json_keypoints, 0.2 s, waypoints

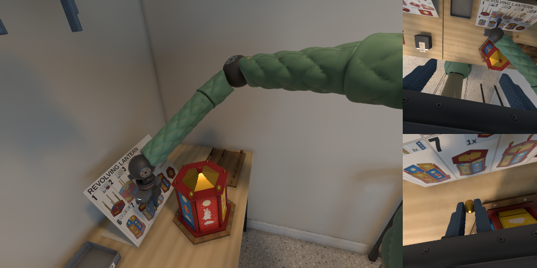R 781 -212 109, 0 0 -100, 9 -100 0, 17. L 737 -65 747, 0 0 -100, 0 -100 0, 110. Base. Camera 350 162 710, 39 -79 -48, -92 -39 -9
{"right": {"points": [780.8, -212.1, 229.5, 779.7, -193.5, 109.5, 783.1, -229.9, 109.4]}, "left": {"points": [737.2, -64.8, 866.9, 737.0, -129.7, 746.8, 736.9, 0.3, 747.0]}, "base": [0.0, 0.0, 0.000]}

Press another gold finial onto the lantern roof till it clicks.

{"right": {"points": [776.0, -215.2, 281.8, 774.9, -205.0, 161.9, 776.8, -224.9, 161.8]}, "left": {"points": [737.5, -65.0, 866.5, 737.2, -129.7, 746.4, 737.1, 0.3, 746.7]}}
